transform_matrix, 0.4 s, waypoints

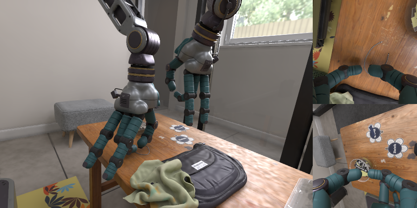R 856 -61 195, 8 52 -85, -14 -84 -53, 14, tips 0 -23 208, 37 164 206, 0 20 210, -37 164 206. L 656 -105 17, 0 1 -100, 95 32 0, 15, tips 0 23 208, 37 -163 208, 0 -20 211, -37 -161 210. Camera 364 -522 299, 64 73 -23, 76 -64 8
right matrix: 0.987 -0.138 0.078 0.856 -0.158 -0.839 0.521 -0.061 -0.006 -0.527 -0.850 0.195; gripper: 0.014; thumb: 0.000 -0.023 0.208; index: 0.037 0.164 0.206; middle: 0.000 0.020 0.210; ring: -0.037 0.164 0.206
left matrix: -0.316 0.949 0.000 0.656 0.949 0.316 0.007 -0.105 0.007 0.002 -1.000 0.017; gripper: 0.015; thumb: 0.000 0.023 0.208; index: 0.037 -0.163 0.208; middle: 0.000 -0.020 0.211; ring: -0.037 -0.161 0.210

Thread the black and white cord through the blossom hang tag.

right gripper: 0.015
left matrix: -0.311 0.951 0.007 0.654 0.951 0.311 0.006 -0.107 0.003 0.008 -1.000 -0.001; gripper: 0.014; index: 0.037 -0.165 0.207; middle: 0.000 -0.020 0.210; ring: -0.037 -0.166 0.205
